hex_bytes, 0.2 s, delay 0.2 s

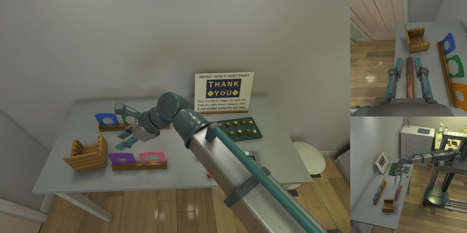R -178 476 296, -76 65 -3, -4 0 100, 30. Camera 668, -1 77 64, 100 2 0

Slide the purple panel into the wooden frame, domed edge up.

7BF7FE848800800800B09
